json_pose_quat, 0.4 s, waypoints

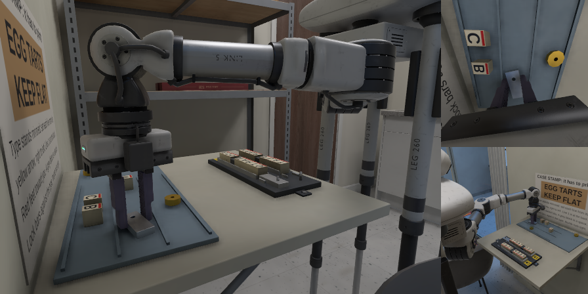R 862 141 24, 1 0 -100, -98 -19 -1, 25. Base. Camera 913 515 194, -45 -87 -20, -88 47 -2
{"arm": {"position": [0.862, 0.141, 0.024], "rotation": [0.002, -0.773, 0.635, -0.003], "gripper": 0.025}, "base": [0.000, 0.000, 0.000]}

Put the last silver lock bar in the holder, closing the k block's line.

{"arm": {"position": [0.855, 0.140, 0.060], "rotation": [0.002, -0.788, 0.616, -0.003], "gripper": 0.014}}
